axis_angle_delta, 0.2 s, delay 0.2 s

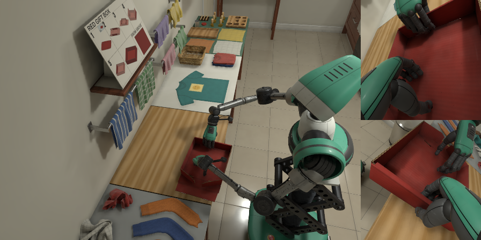R 527 -103 19, -1 -6 -100, 6 100 -6, 3, tips 14 41 122, 20 60 125, 4 60 124, -13 59 120, -27 60 109. L 549 90 17, 1 0 -100, -43 90 0, 59, tips 14 -11 124, 21 -85 125, 4 -86 125, -12 -85 122, -26 -83 111. Base. Camera 359 1027 1303, 23 -70 -68, -96 -26 -6

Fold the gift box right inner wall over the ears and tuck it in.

right position: 0.2 -0.3 0.3; rotation: 0.96 0.18 -0.20 1.2; gripper: 0.0; thumb: 0.5 3.1 -1.7; index: 0.0 -2.2 -0.9; middle: 0.1 -1.0 -0.4; ring: 0.1 -0.4 -0.2; little: 0.0 -0.2 0.0
left position: -0.1 0.4 -1.7; rotation: 0.09 0.97 0.22 0.8; gripper: 5.9; thumb: 0.0 0.0 0.1; index: 0.0 0.0 0.0; middle: 0.0 0.2 0.1; ring: 0.0 0.0 0.0; little: -0.1 -0.4 -0.2
base: 0.0 0.0 0.0
